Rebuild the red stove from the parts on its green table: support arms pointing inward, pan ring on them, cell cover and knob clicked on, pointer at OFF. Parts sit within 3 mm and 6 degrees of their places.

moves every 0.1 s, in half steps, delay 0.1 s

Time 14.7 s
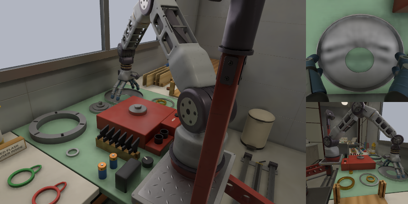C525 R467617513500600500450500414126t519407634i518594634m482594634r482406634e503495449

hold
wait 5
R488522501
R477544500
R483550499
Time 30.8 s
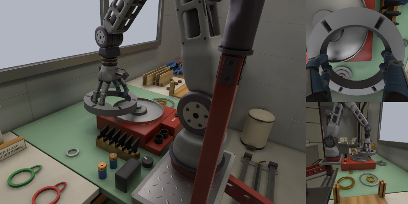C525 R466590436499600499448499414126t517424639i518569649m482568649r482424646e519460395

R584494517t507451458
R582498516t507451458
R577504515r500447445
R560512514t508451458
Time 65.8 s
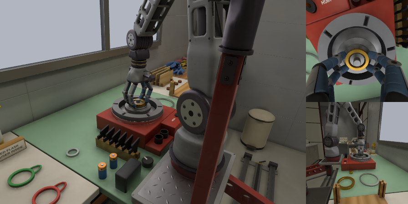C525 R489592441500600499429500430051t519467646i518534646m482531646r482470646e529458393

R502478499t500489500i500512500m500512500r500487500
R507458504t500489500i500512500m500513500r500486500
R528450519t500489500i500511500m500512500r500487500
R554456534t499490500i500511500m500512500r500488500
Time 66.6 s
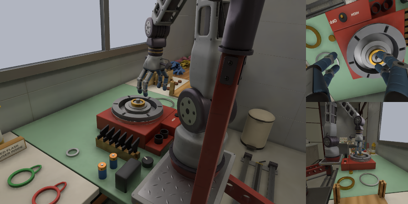C525 R509582454499600499429499430104t518441647i518560647m482559646r482441646e537457389

R587526554501500498500i500507500
R587530554
R585534554
R585538554
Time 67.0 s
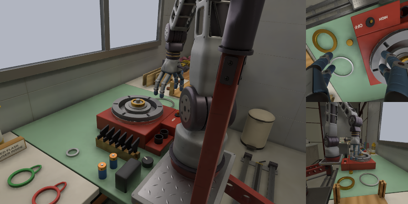C525 R528588465500600499429499430118t518433647i518567647m482567646r482433646e539458400

R584542553
R582546551
R579550550
R574554547
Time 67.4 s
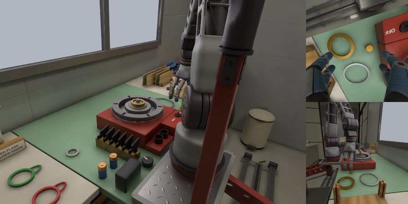C525 R544596475500600499429499430118t518433646i518567647m482567646r482433646e542462411

R561560538
R546560530502500499500
R526538517
hold
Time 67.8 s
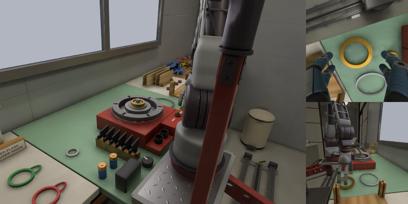C525 R556608483499600499429499430118t518433646i518567647m482567646r482433646e549469427

hold
hold
hold
hold
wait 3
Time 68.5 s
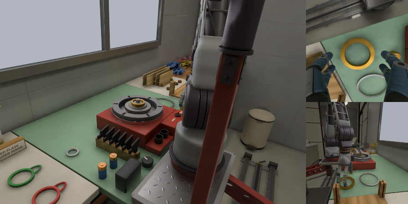C525 R556609483500600500429500430118t518433646i518567647m482567646r482433646e549469428

R498524499
R496546499
R496546501
R500534500
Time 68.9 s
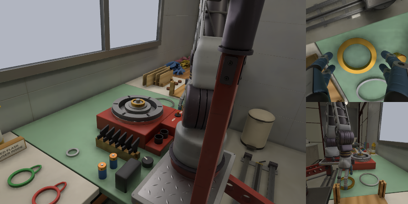C525 R556616483500600500429500430118t518433646i518567647m482567646r482433646e550473434

R500520500
hold
hold
Rt500503500i500498500m500498500r500503500
Rt500506500i500495500m500494500r500507500
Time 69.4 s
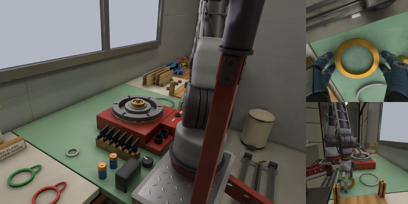C525 R556618483500600500429500430118t518433646i518567647m482567646r482433646e550474436

Rt500509500i500491500m500491500r500510500
Rt500510500i500490500m500494500r500506500
Rt500503500i500495500m500494500r500506500
Rt500498501i500495501m500494501r500506501
Rt500506502i500484502m500483502r500517502
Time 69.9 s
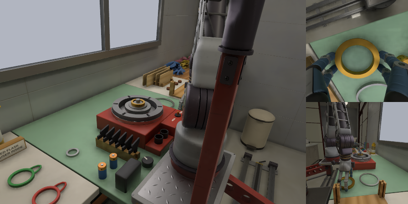C525 R556618483500600500429500430105t518440646i518561646m482559646r482442646e550474436

Rt500515502i500473502m500473501r500527501
R500498500t500518501i500471501m500471500r500531500
R500486500t500517501
R499470498500498500500m500473500
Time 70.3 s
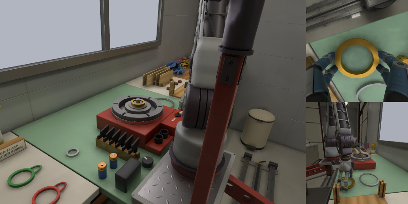C525 R556617483500600500429500430102t519441647i518558647m482557647r482442646e550473435

R492456494
R480446487500496500500
R464440477500494500500
R449438467500492500500
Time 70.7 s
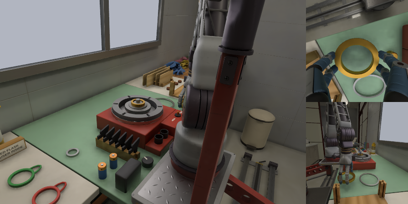C525 R551606480500600500431500428102t519441647i518558647m482557647r482442647e547467424

R434440459500492500500
R426444453500492500500
R420450448498492501500
R418454447498490501500
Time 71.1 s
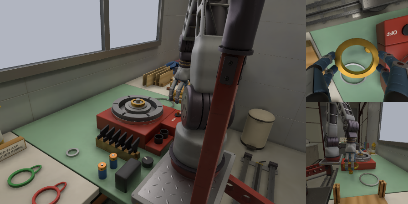C525 R538595472500600500435501424102t519441647i518558647m482557647r482442647e541462412

R416458447500490500500
R415460446501492502500
R413464446499492502500
R413470444498490501500
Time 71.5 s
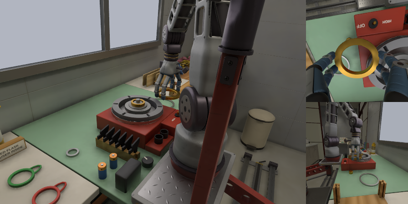C525 R520586460500600501440501420102t519441647i518558647m482557647r482442647e538458396

R410476443498490501500
R410480443499492502500
R412488447499492502500
R419498451499492502500
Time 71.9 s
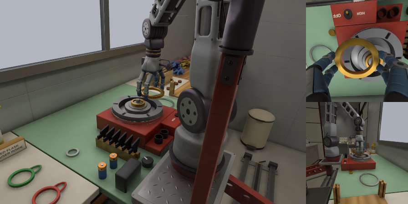C525 R501582447500600500446501416102t519441647i518558647m482557647r482442647e537456386

R442518465499494502500
R467530480498496501500
R485524492
R495508497
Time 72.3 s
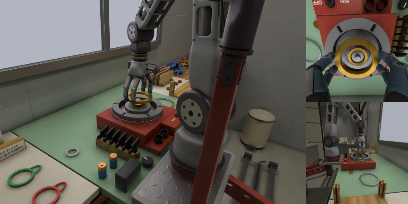C525 R490586440501600500449500414102t519441647i518558647m482557647r482442647e533457388

hold
hold
hold
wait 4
R498502501
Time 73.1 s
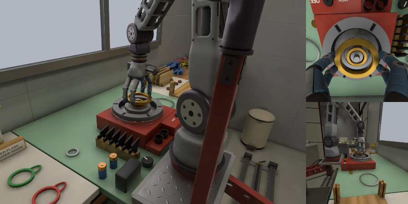C525 R490586441500600499449500414102t519441647i518558647m482557647r482442647e532457389

R497508503502500499500
R499514502
R500516500
R500518500
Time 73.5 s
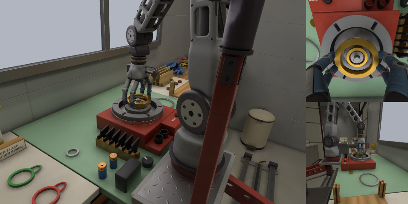C525 R489588441500600500449500414102t519441647i518558647m482557647r482442647e531457390

R500520500
R500520500
R500516500
R500508500
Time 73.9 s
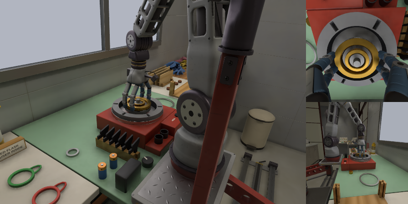C525 R489593441500600500449500414102t519441647i518558647m482557647r482442647e529458393

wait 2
Rt499508501i501486501m501486501r501515501
Rt500499500i500500501m500500501r500500501
Ri500501500m500501500r500499500
hold
Rt500499500i500501500m500501500r500499500
R500498500
R500488500t500495500i500504500m500505500r500495500
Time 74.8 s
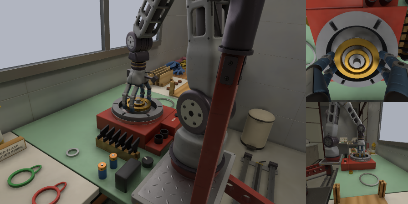C525 R489593441500600500449500414106t519439647i518561647m482559647r482440646e528458394

R500474500t500494500i500507500m500507500r500493500
R500464500i500505500r500494500
R500462500
R500476500
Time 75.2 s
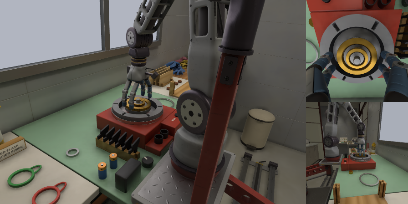C525 R489588441500600500449501414118t519433647i518567647m482565647r482434647e531457390

R500492500t500501500
hold
hold
R522478512500522500500t500501499i500499500m500499500r500502500
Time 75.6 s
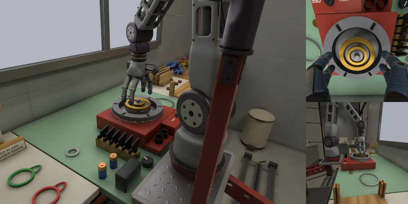C525 R489585441500600500449500414118t519433647i518567647m482567647r482433646e533457388

R548460528500544500500t500505499i500495500m500495500r500506500
R570466540500556500500t500508500i500492500m500492500r500509500
R580488547500560500500t500510500i500490500m500490500r500510500
R585502550500562500500t500509500i500489500m500489500r500511500
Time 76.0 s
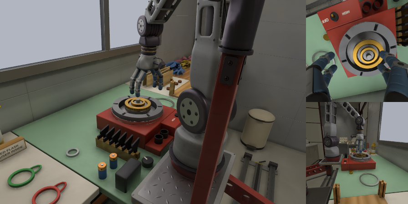C525 R500579448500600500424500435106t519439647i518561647m482561647r482440647e537456385

R585512550500562500500t500507500i500489500m500489500r500511500
R585522550499562498500t500505500i500489500m500489500r500512500
R583532549501562498500t500505500i500489500m500489500r500512500
R578544546501562498500t500506500i500489500m500489500r500512500
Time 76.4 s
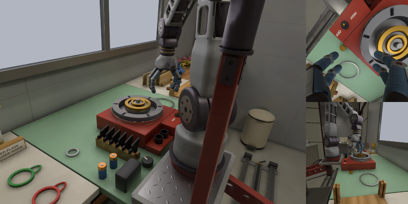C525 R521584460500600500402500482082t519449647i518547647m482546647r482455647e538457392

R573552543502562499500t500508500i500488500m500488500r500512500
R564566540500562500500t500508500i500488500m500488500r500512500
R553576532500560500500t500509500i500488500m500488500r500512500
R538582522501556498500t500508500i500488500m500489500r500510500
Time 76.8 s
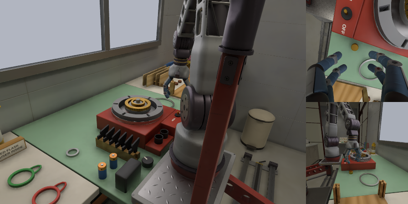C525 R534595467499600499403499523062t519457647i518535647m482534647r482467647e539459404

R522576512501550498500t500509500i500495500m500495500r500505500
R508548506502530499500t500510500i500495500m500496500r500504500
Rt500511500m500498500r500502500
R500500500500502500500t500512497i500480494m500480494r500519494
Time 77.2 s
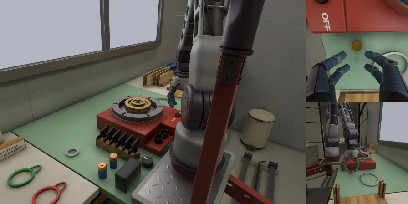C525 R538608470500600500414500551040t519470647i518526647m482526647r482475647e541465420

R500500500t500501500i500499500m500499500r500501500
Rt500500501
Rt500499501
Rr500495501
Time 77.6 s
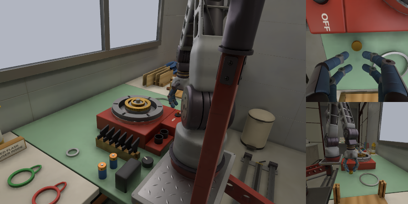C525 R538608470500600500414500551034t519474647i518523647m482524647r482477646e541465420

hold
hold
R489510482
R480520468
R481528470
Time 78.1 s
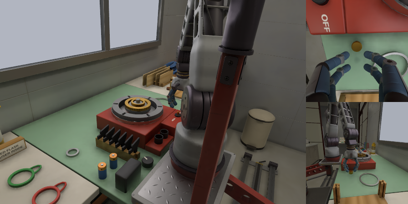C525 R537609467500600500414500551034t519475646i518525647m482525647r482475647e539465420

R488534481500498500500
R493534492
R499526496
R499514498
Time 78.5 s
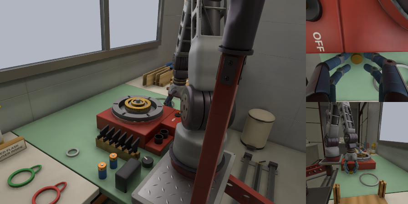C525 R534615464500600500413500550034t519475646i518525647m482525647r482475647e538467424

R500504500
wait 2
Rt500503500i500496500m500496500r500503500
Rt500506500i500492500m500493500r500507500
Rt500509500i500489500m500489500r500510500
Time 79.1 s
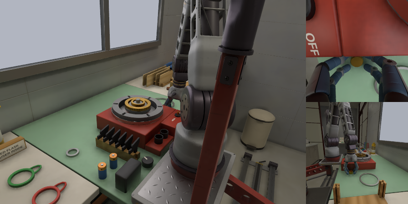C525 R534617464500600500413500550031t519476646i518523647m482524647r482476647e538468426

Rt500510501i500494500m500494500r500511500
Rt500504501i500494500m500494500r500505500
Rt500504500m500496500r500504500
Rt500503498i500494498m500494498r500504498
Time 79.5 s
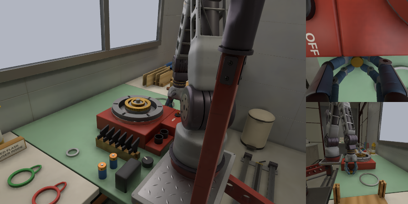C525 R534617464500600500413500550014t519485647i518515647m482515647r482486647e538468426

Rt500506498i500491497m500491497r500508497
R500492500m500493497r500507497
R500478500t500504499i500493497m500494498r500507498
R500460500t500504498i500492497m500494497r500508497
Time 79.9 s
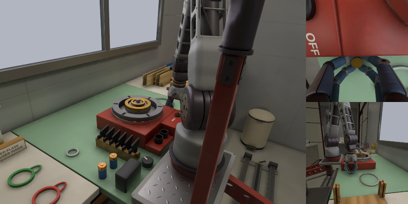C525 R534616464500600500413500550007t519488646i518511646m482510646r482488646e538467423

R500444500
R500430500m500494497
R500418500500498500500i500492497m500493498r500508497
R488420493500482500500t499505498i500491496m500492497r500510496
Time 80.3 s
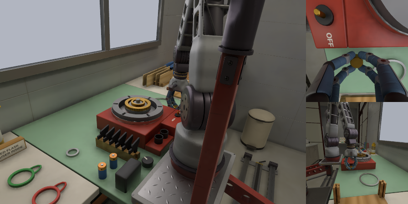C525 R534603464500600500413500550005t519489645i518510646m482509645r482489645e539461409

R466438483500458500500t499506497i500489495m500491496r500511495
R447456474500442500500
R441466469500438500500i500490496
R438470466498438499500t500505498r500510496
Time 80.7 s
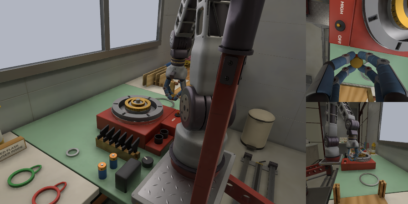C525 R526590460500600501402500519004t519490645i518510645m482509645r482490645e538458395

R436472467498438501500
R435476469500438500500
R436478467500438500500
R434478467498438501500
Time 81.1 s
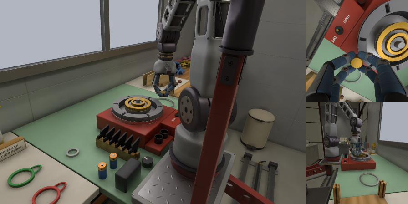C525 R512584452501600500404501472004t519490645i518510645m482509645r482489645e538457387

R436480467498438501500
R434484467498438501500
R434486465499438502500
R441498469501444502500
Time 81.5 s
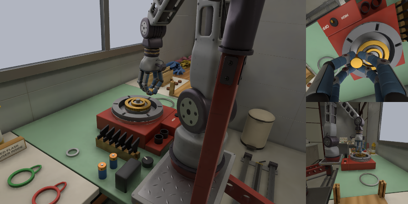C525 R500581446501600500423501436004t519490645i518510645m482509645r482489645e537456385

R456514477500456500500
R471518488498472501500
R488510495499488502500
hold
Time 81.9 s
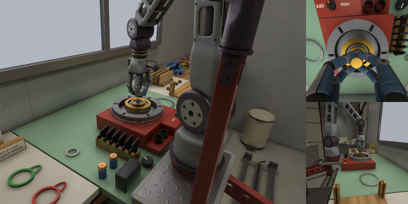C525 R489583441501600500450500413004t519490645i518510645m482509645r482489645e534457386

hold
hold
hold
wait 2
R500504500502500499500
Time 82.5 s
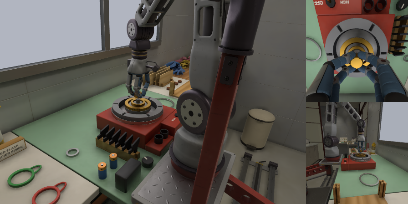C525 R490583440500600500450500413004t519490645i518510645m482509645r482489645e534457386

R501510498
R501516498
R502520499
R500524500
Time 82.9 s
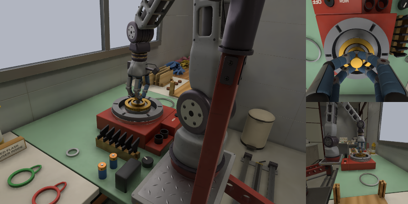C525 R490586440500600501450501413004t519490645i518510645m482509645r482489645e533457388

R500524500
R500516500
hold
R500502500t499505498m500492497r500511495
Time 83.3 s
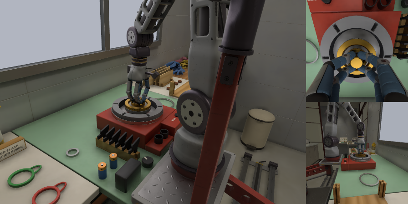C525 R490589440500600501450501413004t519490645i518509645m482508645r482489645e531457390

hold
Rt499504499i500493497m500494498r500509497
Rt500501500i500498499m500498499r500503499
R500500500t500499500i500501500m500500499r500499500
